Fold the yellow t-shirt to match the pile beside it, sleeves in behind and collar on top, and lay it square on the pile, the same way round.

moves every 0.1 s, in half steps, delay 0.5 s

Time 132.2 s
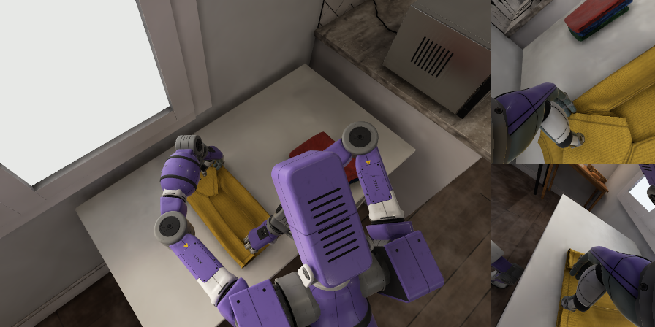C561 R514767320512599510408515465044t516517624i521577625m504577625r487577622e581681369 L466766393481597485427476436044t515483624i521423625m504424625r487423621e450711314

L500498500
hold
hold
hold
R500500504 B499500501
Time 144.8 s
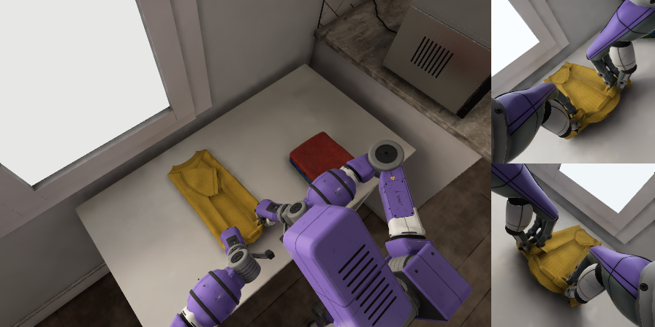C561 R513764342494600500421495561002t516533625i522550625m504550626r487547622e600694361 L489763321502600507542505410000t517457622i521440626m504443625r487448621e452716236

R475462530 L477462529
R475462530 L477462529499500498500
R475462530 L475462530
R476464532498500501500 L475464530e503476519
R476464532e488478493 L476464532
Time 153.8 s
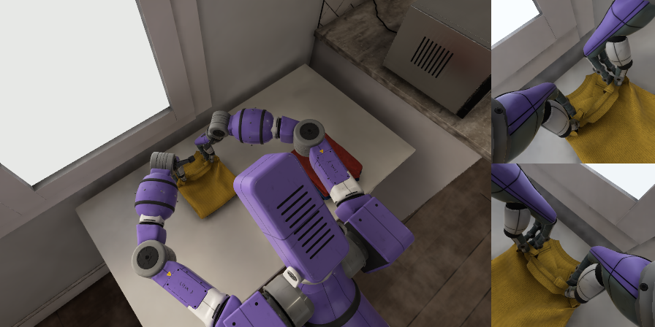C561 R462762403516595473422529555001t516533625i521549625m507549626r487547622e545702383 L439762382524595479538471412000t516457623i520441626m504444625r487449621e440712296

R498502501 L498502501500500500500
hold
hold
hold
R499500503 L497500504
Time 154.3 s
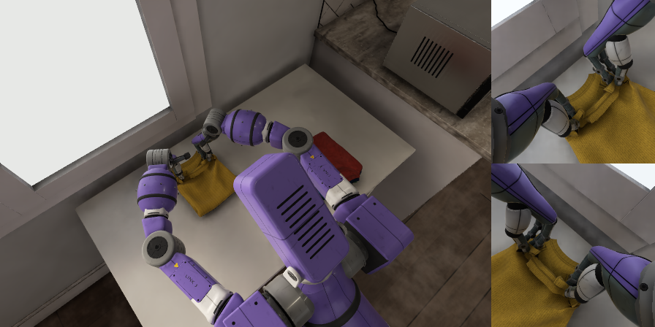C561 R460766406518594470422532554001t516533625i521549625m507549626r487547622e539705379 L437766385525594477537468413000t516457623i519441626m505444625r487449621e444713301

R496502506499500498500 L495502507499500498500
R495504507497500499500 L492502511497500499500
R492504506497500499500 L490504512497500499500
R494504510499500498500 L490502512497500499500
R493504508498500496500 L490502512
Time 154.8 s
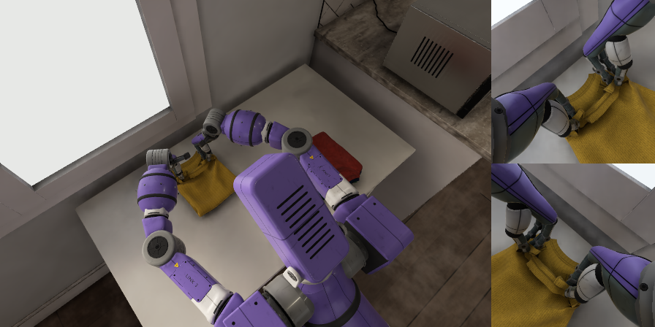C561 R460766407518594471422532555001t516533625i521549625m507549626r487547622e539705379 L437766386525594477537468413000t516457623i519441626m505444625r487449621e444713301

R495504507 L492502511499500498500
R496502504 L495504507
R497502504500500500500 L497502504
hold
R500500500
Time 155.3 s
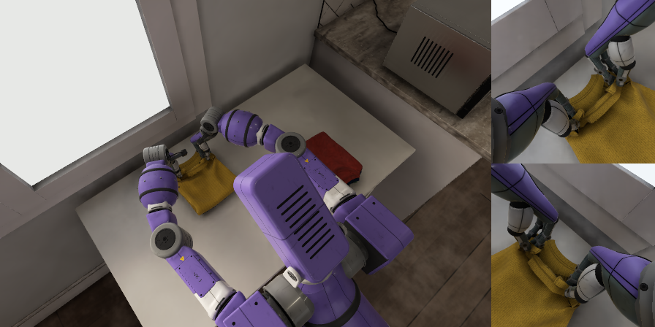C561 R458767409519593469423534554001t516533625i521549625m507549626r487547622e532707374 L434767388527593475537466414000t516457623i519441626m505444625r487449621e450712308

hold
hold
Rt503536484 Li501520492
R500498500t502524491i499492496m497498497r499507501 Lt501485493i501511495m500501498r500494501
Rt500501498i500512501m498513500r499519501 L500498500t499508500i501495499m499488500r500482501
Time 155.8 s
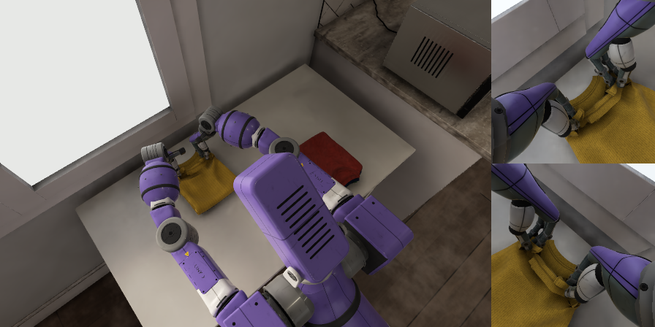C561 R457767409520593468423535554001t516533625i521549625m507549626r487547622e529708372 L434767389528593475536465414000t517457623i519441626m505444625r487449621e452712310

Rt499485499i500526500m498522500r500526500 Lt498525502i500483500m499482500r500478501
Rt499480500i500525499m499524500r500518500 Lt498528502i500481500m500482500r501485500
Ri500518499r502508499 Lm500489500r500490499
Rt500494500i500506500m499507500r501506499 Lt500507500i500496500
Lt500501500
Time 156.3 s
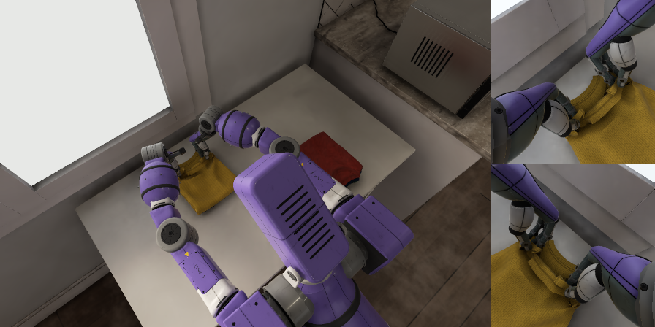C561 R457767409520593468423535554004t516535624i521553626m505554625r486555623e529708372 L434767389527593474536465414003t517458622i521440625m504440625r487441622e452712310

Lt500499500
hold
hold
R500496500 L500498500
R500494500 L500494500
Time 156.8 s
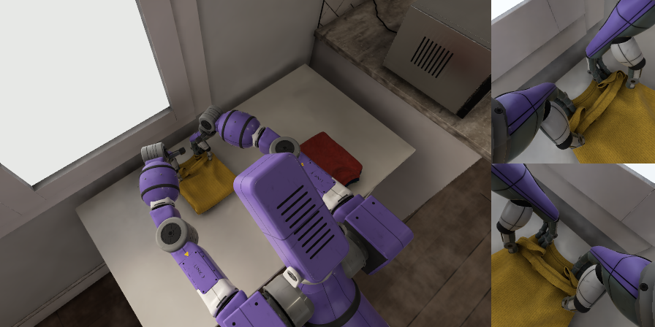C561 R457767409520593468423535554047t515516624i521578625m504578625r488576622e529708372 L434767389527593475536465414047t515485624i521422625m504422625r487423621e452712310

R500492500 L500492500
R500492500 L500492500
R500490500 L500490500
R500490500 L500490500
R502490499504500503500 L500490500504500503500
R504490498508500507500 L501490497508500507500
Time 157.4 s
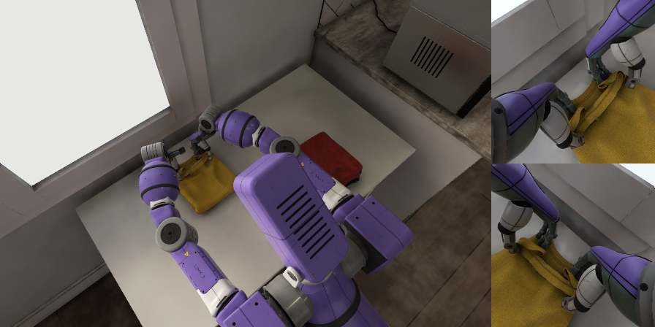C561 R457766409520593468423535554047t515516624i521578626m504578625r488578622e530707373 L434766389527593475536465414047t515484624i521423625m504422625r487423621e452711310

R505486497512500510500 L502488495512500510500
R504486496514502511500 L502486495514498511500
R504486496515502513500 L502484495514498511500e465496457
R504484496513500513500e542474522 L503486496514500511500e472492465
R505486497512500512500 L503486496514500511500
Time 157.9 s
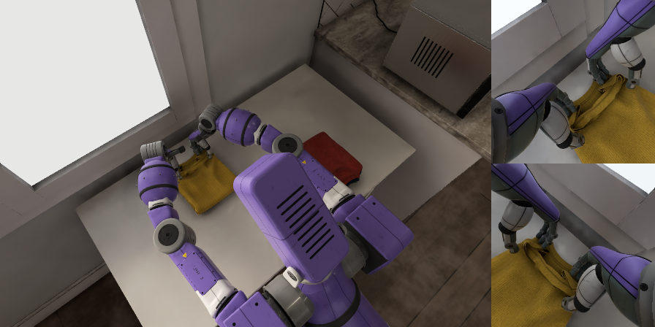C561 R458763409518594471422531555047t515516624i521578626m504578625r488578622e535705376 L434763389525594477537469413046t515484624i521423625m504422625r487423621e448711307

R504490498509500509500 L503490496511500508500
R501494497504500504500 L501494497
hold
hold
hold
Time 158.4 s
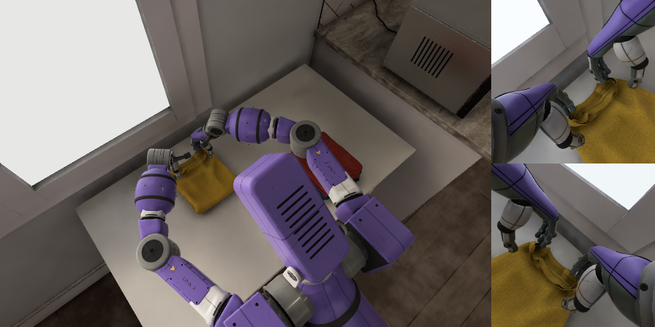C561 R459759409507598484420515559047t515516624i521578626m504578625r488578622e547699383 L434759389514598490541485410046t515484624i521423625m504422625r487423621e440710296

R500500500501502502500 L500500500504498500500
R499502498501506506500 L503500501509494500500
R499502498504510512500 L504500500513492500500
R498502496504510516500 L505502502516490501500
R498502496505512520500 L503504501518486500500
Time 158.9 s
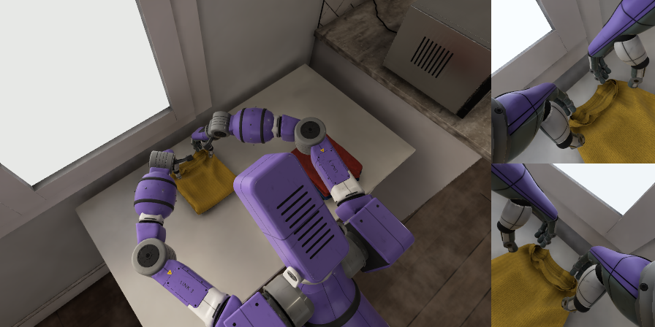C561 R459759408505599486420512559047t515516624i521578626m504578625r488578622e549698384 L434759388513599492541487410046t515484624i521423625m504422625r487423621e439710295

R498504496505514520500 L503506501520486499500
R498504496505514520500 L503504501522486500500
R498506496504514521500 L504506500521486501500
R498508496504514521500 L505508502521486501500
R499508498505514520500 L503508501521486498500
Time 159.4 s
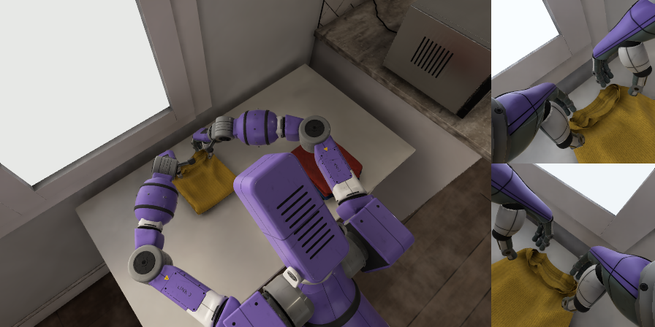C561 R458759408492599489425501566047t515516624i521578626m504578625r488578622e554698386 L435759389512599506548499413046t515484624i521423625m504422625r487423621e436713290

R499510498505514520500 L502506499521488498500
R499508498504512518500 L500508500518488500500
R497510499502506513500 L501512502
R496514502 L499514503504498500500
R496518504 L498518505e502502504
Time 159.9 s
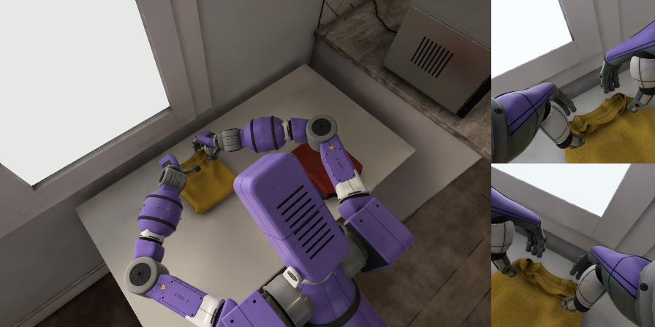C561 R457761407472596496435484575047t515516624i521578626m504578625r488578622e559700388 L436760390510596527560516421046t515484624i521423625m504422625r487423621e433718283

R496520502 L496520504
R496518502 L496516504
R496514504 L498516505
R494510505 L497510508
R492506506 L495506509
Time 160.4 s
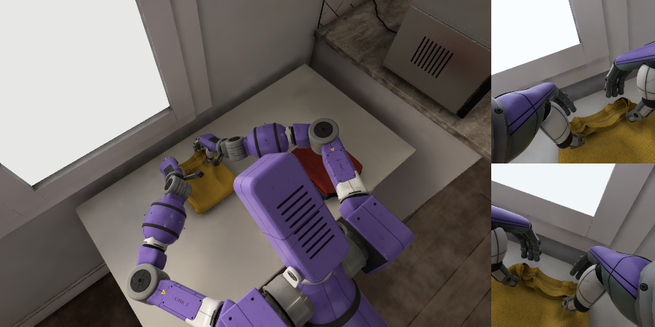C561 R455764408463593499441477578047t515516624i521578626m504578625r488578622e561706388 L435764391508593536564523426046t515484624i521423625m504422625r487423621e433722281

R489504510 L494502510
R487502511 L491502513
R487502513 L491502518
R487500513 L489500519
R487502513 L489500519
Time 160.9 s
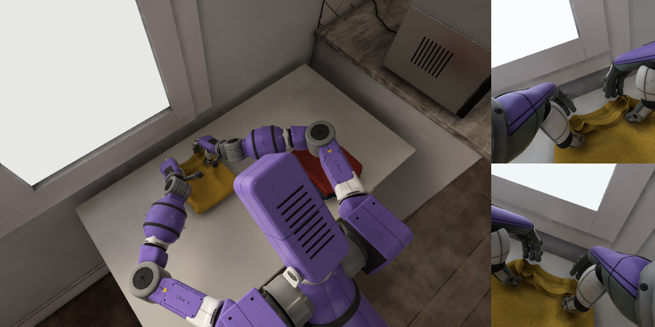C561 R454767409464593499441478578047t515516624i521578626m504578625r488578622e559708387 L434767393508593536564523426046t515484624i521423625m504422625r487423621e434724283

R487500513 L491500518
R487502513 L492502515
R487502513 L491500513
R488502512 L491502513
R490500512 L491502513
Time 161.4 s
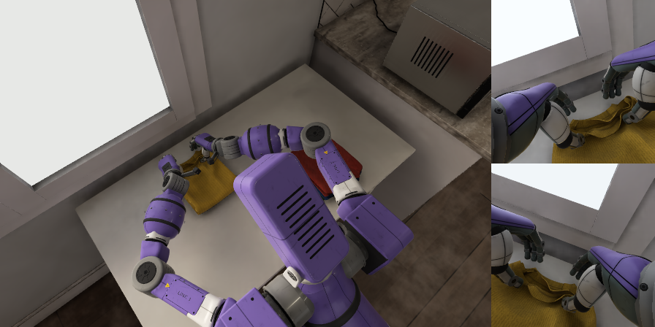C561 R450768412464593499441478578047t515516624i521578626m504578625r488578622e555708386 L432767397508593536564522426046t515484624i521423625m504422625r487423621e436723287

R489502510 L493502512
R490502512 L493500512
R490500512 L490500512
R490498512 L490500512
R490498512 L491500513
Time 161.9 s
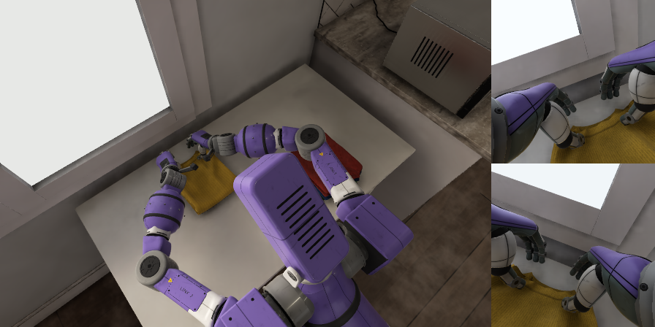C561 R447768416464593499441478578047t515516624i521578626m504578625r488578622e551709385 L429768401508593536564522426046t515484624i521423625m504422625r487423621e438723290

R492498511 L492500511
R495498507 L494498505
R499496503 L498494501
R503490501 L499488498
R503484501 L498484496
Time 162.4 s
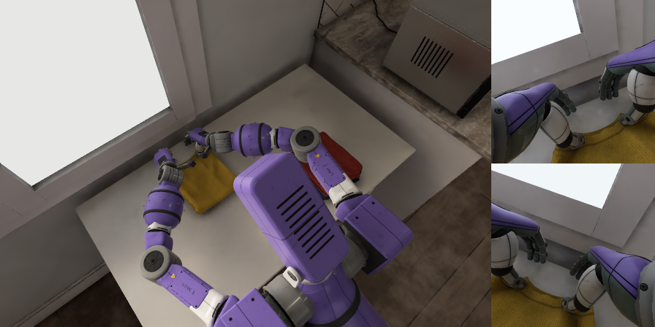C561 R444768419464593499441478578047t515516624i521578626m504578625r488578622e547709383 L427768405509593536564523426046t515484624i521423625m504422625r487423621e440723294

R504480500 L498482496
R504482500 L500482496
R504484500 L500484496e494486496
R504488498 L498490496
L499494498
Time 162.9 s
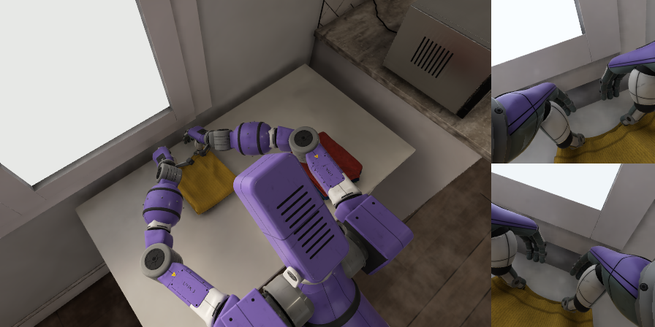C561 R444766420464593499441477578047t515516624i521578626m504578625r488578622e547708383 L426766405508593536564523426046t515484624i521423625m504422625r487423621e440722294

hold
hold
hold
R503500501500498496500 L501500497496502500500
R506500499499498494500 L499500494492504502500
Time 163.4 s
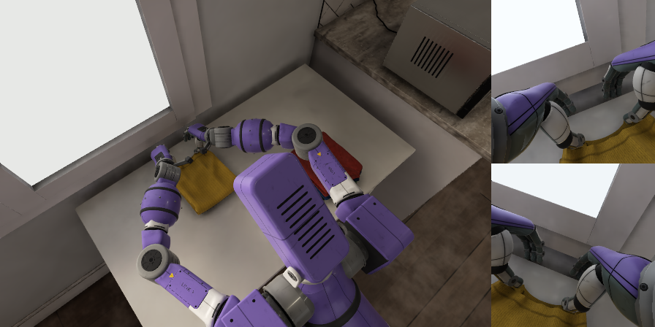C561 R445762419463593499441477578047t515516624i521578626m504578625r488578622e549706384 L426762404508593536564523426046t515484624i521423625m504422625r487423621e439719293

R511500499499496489500 L499500489489506501500
R517500498499492485500 L498500483485506501500
R517498498497490481500 L497500481481508503500
R517500498496490479500 L498502483480510501500
R516502496496488479500 L499502485479512502500
R514502497496488479500 L499502485479512502500
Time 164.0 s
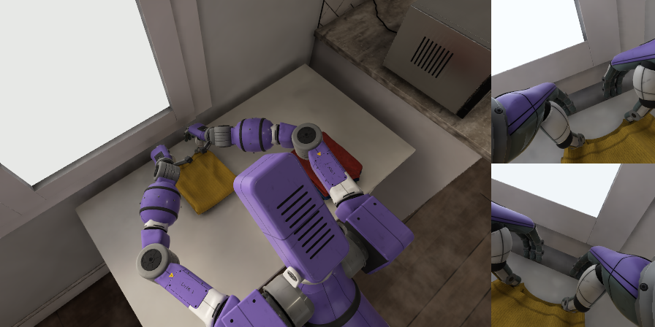C561 R446763419467594499440480577047t515516624i521578626m504578625r488578622e548705384 L426762403508594532562520424046t515484624i521423625m504422625r487423621e439718293

R510502497496490479500 L498502487479510502500
R507504496498490479500 L499504489479510502500
R507506496497492481500 L501506493482510500500
R505506497495494485500 L502508495486506498500
R505510497493496490500 L500512496489502496500
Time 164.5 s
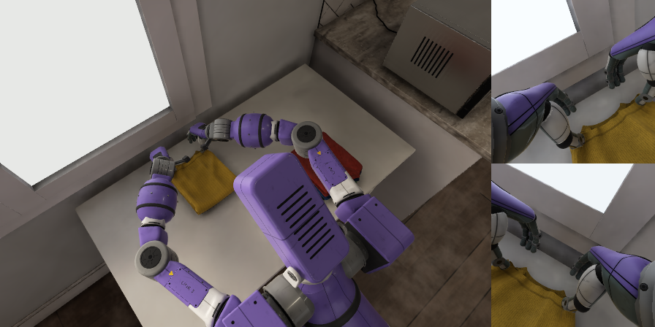C561 R451763419484599494430493571047t515516624i521578626m504578625r488578622e547702383 L425763398509599514555507417046t515484624i521423625m504422625r487423621e440714295

R505516497492498493500 L501514497491502495500
R503520501493500495500 L501518497491502495500
R500518500495500494500 L499518498494500496500
R500516500 L499518498496500497500
R500516500 L499516498
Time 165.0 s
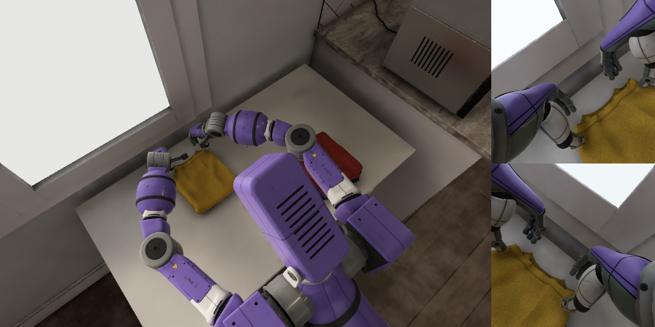C561 R454764418501599490425508565047t515516624i521578626m504578625r488578622e541703380 L426764395510599497548492413046t515484624i521423625m504422625r487423621e443713301

R500514500500500500500 L503514501
R500512500 L501514502
R500512500 L500512500
R500512500 L500510500
R500508500 L498506501
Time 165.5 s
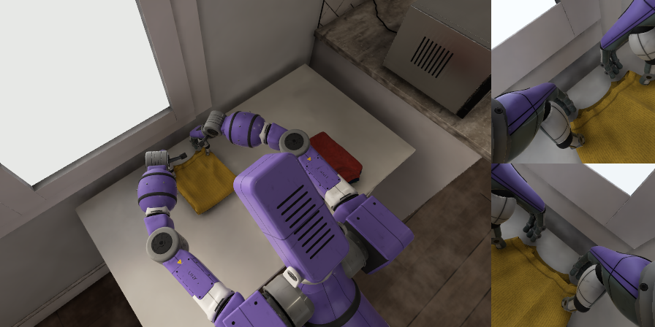C561 R455769417506599485425514564047t515516624i521578626m504578625r488578622e538707378 L426769394514599491547486413046t515484624i521423625m504422625r487423621e446714303

R500506500 L500506500
L500504500m500500501
hold
hold
R504506498497500499500t500506500i500495500m500495500r500495500 L501504497499500498500t500495500i500505500m500505500r500505500
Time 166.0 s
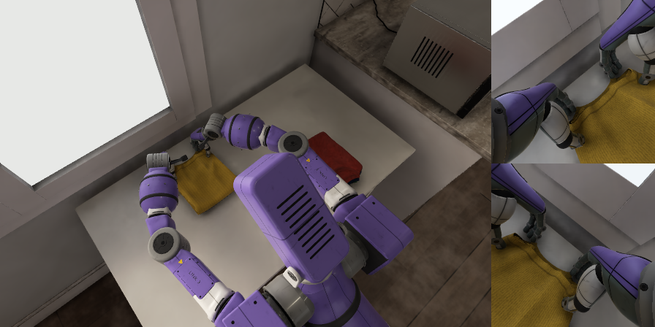C561 R455772417506599485425514564047t515516624i521577626m504577625r488578622e537708378 L426772394514599491547486413046t515484624i521423625m504422625r487423621e447716304

R504506496 L502506495496500497500
R506506495496500497500i500495500m500495500r500495500 L504506494t500495500i500505500m500505500r500505500
R506504495496500496500t500505500i500495500m500495500r500495500 L504504494496500497500t500496500i500505500m500504500r500505500
R506504495496500496500i500495500m500495500r500495500 L502504495496500496500t500496500i500505500m500504500r500505500
R506506495496500496500t500504500i500495500m500495500r500494500 L502504495496500496500t500496500i500505500m500504501r500505500
R507506496496500496500t501504500i500495500m500495500r500494500 L504504494494500496500t500495500i500505500m500504501r500505500
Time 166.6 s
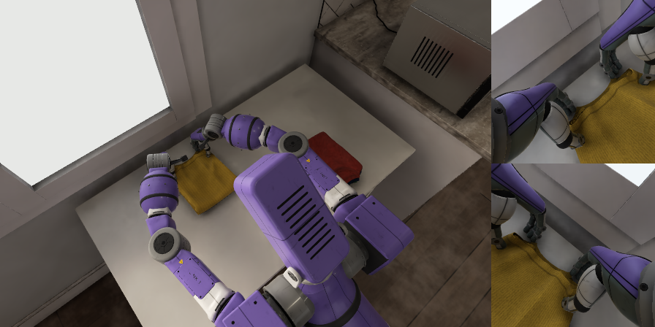C561 R455772417506599484425515564042t515518624i521575625m504575625r488575622e538708378 L426772394514599491547486413042t515482624i521425625m504425625r487425621e446716304

R504506496493498495500t500504500i500495500m500495500r500494500 L504504494493500495500t500495500i500506500m500504501r500505500
R506504495493498495500t500504500i500495500m500495500r500494500 L504504494493500495500t500495500i500506500m500505500r500505500
R506504495493500495500t500505500i500495500m500495500r500494500 L504504494493500495500t500495500i500506500m500505500r500505500
R506504495493500495500t500505500i500495500m500495500r500494500 L502504495493500495500t500495500i500506500m500505500r500505500
R504504496495500494500t500505500i500494500m500495500r500494500 L502504495493500495500t500495500i500507500m500505500r500505500
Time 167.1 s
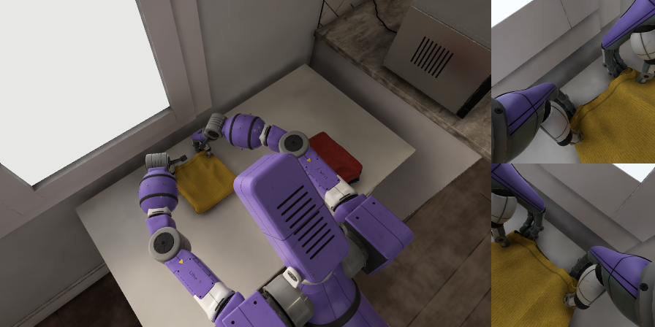C561 R456772416509598481425519564028t515524624i521567625m504567625r488566622e537708378 L427772392517598488546481413029t515476624i521433626m504433625r487433621e447716304

R504504498496500496500t500506500i500494500m500495500r500494500 Lt500494500i500507499m500505500r500505500
Rt500506500i500493500m500494500r500494500 Lt499494500i500508499m500505500r500505500
Rt500507499i500493499m500494499r500494500 Lt500493499i500508499m500505500r500505500
Rt500503499i500492499m500493499r500495499 Lt500497499m500506500r500505500
Ri499492498m500493499 Li500505499m500507499r500505500
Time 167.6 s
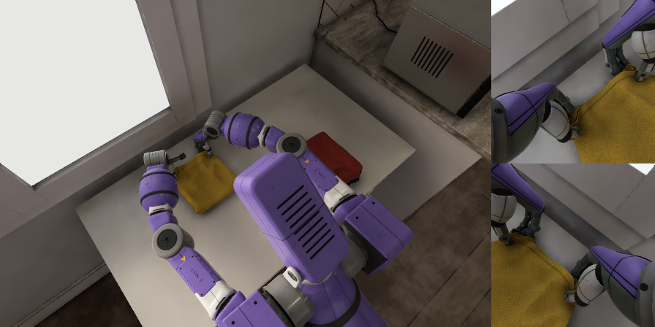C561 R458772414513596475426526562015t515530625i521560626m504559626r488557622e535709376 L428772391521596482545474415014t515470625i521441626m504440625r487441622e450715307

Ri499492498m501493499 Li499503499m500508499r500505500
Rt500512497i499494498m501496498 Lt500489497i499507498m500504498
Rt502525492i499489495m501494496 Lt501475492i498513495m501506496
Rt503536486i498482492m501491494 Lt503464486i498519491m501509494
Rt504536484i497481491m501490494 Lt504462483i498522490m501511494
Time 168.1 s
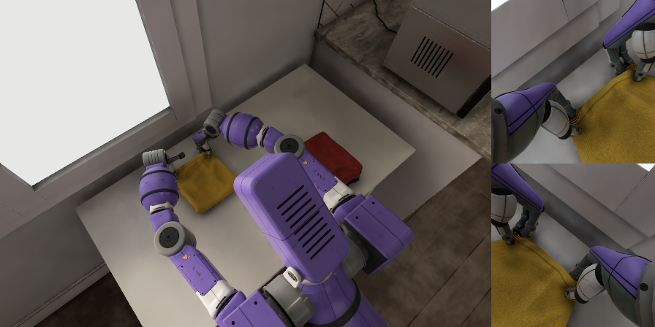C561 R458772414514596474426528562007t515531625i522553627m503553626r487548622e534709376 L428772390522596481545473415008t515469626i522448626m504446627r487449622e450715308

R500504500t504536484m501489494
Ri497480490 Lt504463483
Rt503536483m500488494
Rt503536483
hold
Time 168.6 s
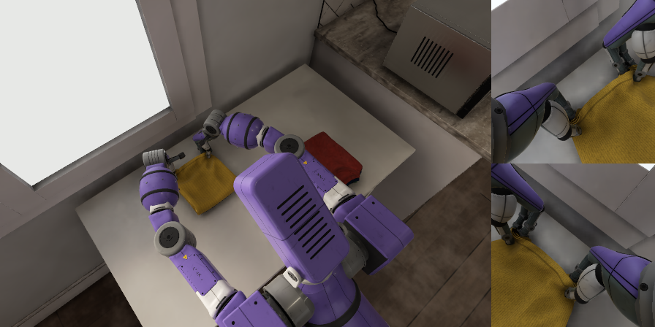C561 R458772414514596474426528562002t516533625i522550625m505551626r487547621e534709376 L428772390522596481545472415003t515467625i521449626m503448626r487453622e450715308

hold
hold
hold
Ri497479490
hold
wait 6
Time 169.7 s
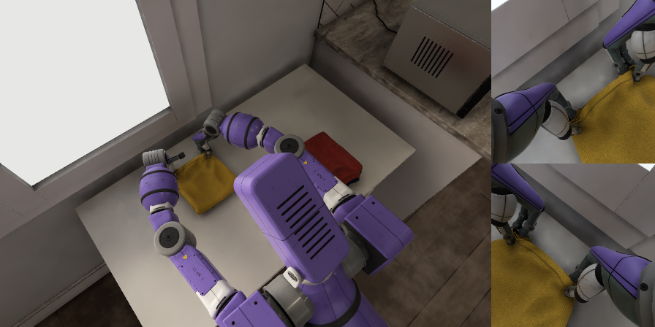C561 R458772414514596474426528562002t515534625i521550626m503550626r487547621e534709376 L428772390522596481545472415003t515467625i521450626m503448626r487453622e450715308

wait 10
R502500499502500499500 L501500497
R503494496503500501500 L502494495501500502500
R504484496504500503500 L504486494504500503500
R507476492504500503500 L507478492504500503500e472488471
R510474488504500503500t504536483e534470519 L510474488504500504500e469484469
R512472488504500504500 L511472486506500504500e469486469
R513470485504500504500m502489494 L512472483506500504500
R513470485504500504500 L512472483504500504500
R513474485504500504500 L512472483504500503500
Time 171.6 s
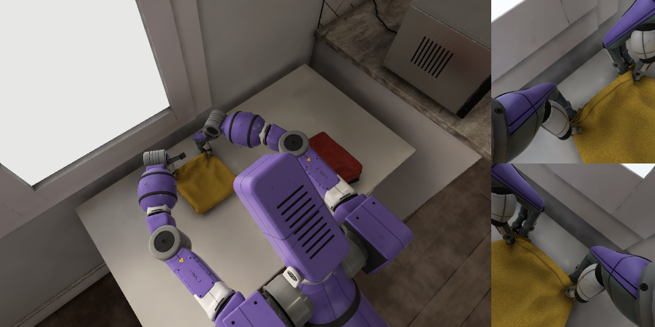C561 R459769413513596476426525562001t515534625i521550626m503550626r487547621e539706379 L429769389521596483545475415003t515467625i521450626m503449626r487453622e446713303

R513474485506500504500 L512472483505500502500
R512474483506500504500t504537483 L513474482506500504500
R513472482504500504500 L515474481504500504500
R516474483504502503500i498478489 L516474483504500504500
R515476481504502503500 L515474481504500504500
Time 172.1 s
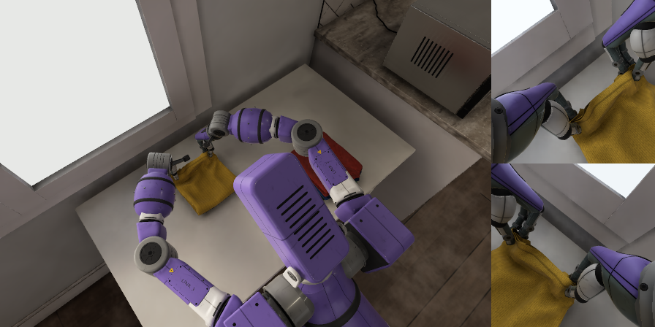C561 R462762409509598481425519563001t515534625i521550626m502549626r487547621e548698384 L432762385516598487546481413003t515467625i521449626m503449626r487453622e438710295

R515478481504500504500 L513478482504500503500i497522489
R513480482504500504500 L512480483504500503500
R511484486 L512486488503500501500
R506492490 L509490491503500501500
R503496496500498500500
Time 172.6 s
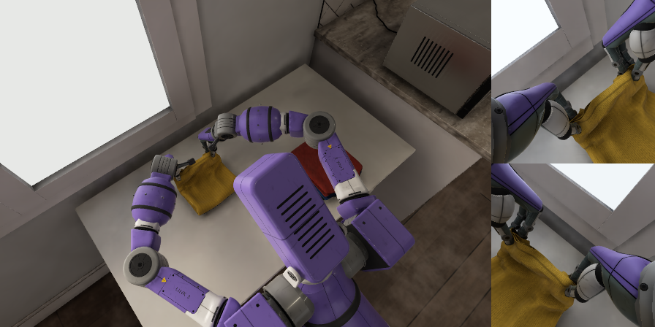C561 R466755405505599486425513565000t516535625i521551626m502549626r487547621e556692386 L436755380512599493547488413002t515467625i521449626m503449626r487453622e434708287

hold
L500500500
hold
hold
R504496496503500501500 L504496496
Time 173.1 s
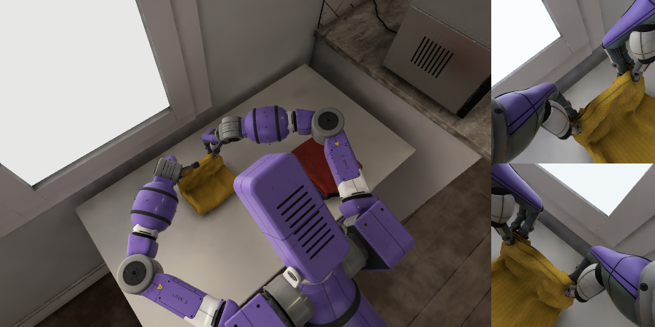C561 R468751402503599488424510565000t516535625i521551626m502549626r487547621e560689386 L438751378510599495548491413002t515466625i522449626m503449626r487453622e432706284

R508492489 L508492489501500502500
R513486482504502503500 L512486483504500503500
R516482479504502503500 L516482479504500503500e490486476
R521476474504500504500 L521476474504500504500m502511494
R524472472504500504500 L524470472506498504500
R523470471504500504500 L523468471506498504500
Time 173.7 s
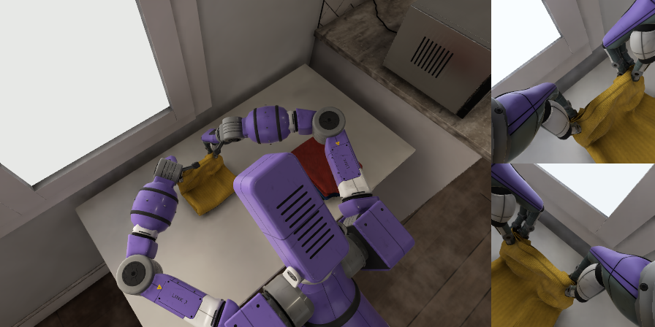C561 R469750401502599490424508565000t516535625i521551626m502549626r487547621e562688386 L439750377510599496548491412002t515466625i522449626m503449626r487453622e432706283

R523466471506500504500 L522468471504500504500
R522466471506500504500e527476496 L522468471504500504500
R522466471504500504500e526474494 L522466471504500504500
R521466474504500504500 L521466474506500504500
R520466477506500504500 L520464477506500504500
